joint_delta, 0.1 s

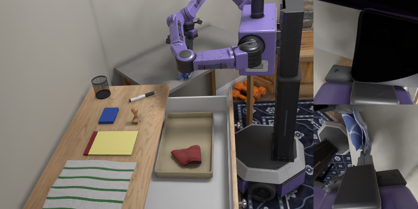R joints 131 34 59 115 -40 -85 28, 448 -80 216, 4 -3 -100, 90 -43 5, 4. L joints 89 18 102 93 -49 -126 3, 497 21 217, 5 -2 -100, -90 44 -5, 7. Torso joints 633. Base. Camera 30 1670 1093, 30 -76 -57, -95 -27 -14

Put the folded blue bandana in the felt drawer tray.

R461503483451467514452496 L470448506404442514440501 B500500500
